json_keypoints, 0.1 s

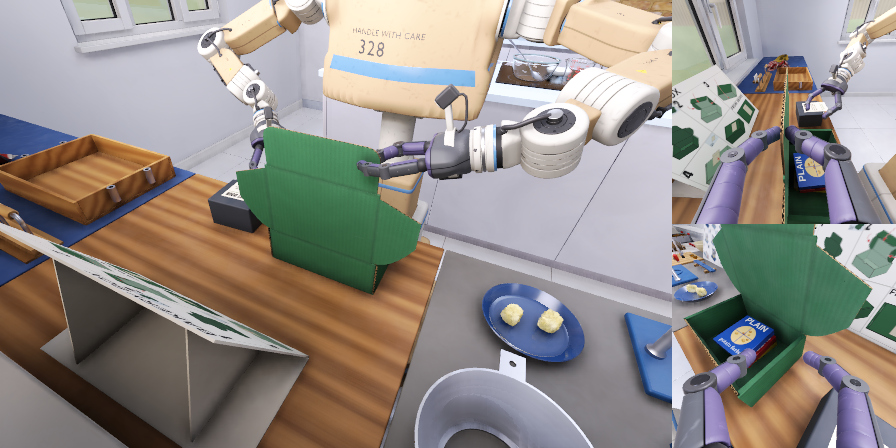R 386 -158 949, 62 60 -51, 67 -74 -4, 54, tips 0 -41 146, 0 30 147. L 483 83 1091, 5 -95 -32, -100 -6 0, 1, tips 0 9 146, 0 -9 147. Base. Camera 912 229 1319, -72 -33 -61, -43 90 2
{"right": {"points": [311.6, -230.0, 1010.1, 360.9, -131.0, 950.6, 411.1, -185.9, 947.3], "thumb": [0.0, -40.8, 145.9], "index": [0.0, 30.3, 146.8]}, "left": {"points": [476.3, 196.9, 1129.4, 472.3, 82.7, 1091.3, 493.2, 83.9, 1091.3], "thumb": [0.0, 8.7, 146.1], "index": [0.0, -8.8, 146.8]}, "base": [0.0, 0.0, 0.000]}

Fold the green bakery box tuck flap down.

{"right": {"points": [337.4, -273.9, 1019.6, 376.5, -170.9, 963.0, 424.8, -208.6, 960.9], "thumb": [0.0, -28.8, 145.9], "index": [0.0, 26.3, 146.8]}, "left": {"points": [470.2, 197.1, 1128.6, 469.4, 82.9, 1090.3, 489.3, 84.0, 1091.7], "thumb": [0.0, 5.8, 145.1], "index": [0.0, -4.8, 144.8]}, "base": [-0.1, 0.0, 0.000]}
